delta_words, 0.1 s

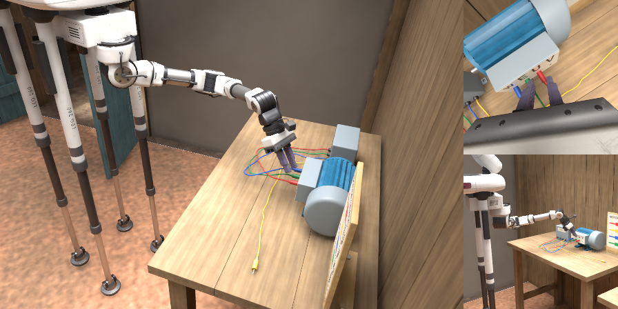R 211 659 900, 43 82 -39, -67 0 -74, 24. Base. Camera 795, 2 57 82, 100 -3 0

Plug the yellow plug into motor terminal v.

R left 23 near 51 cw 10 open 12 B500500500
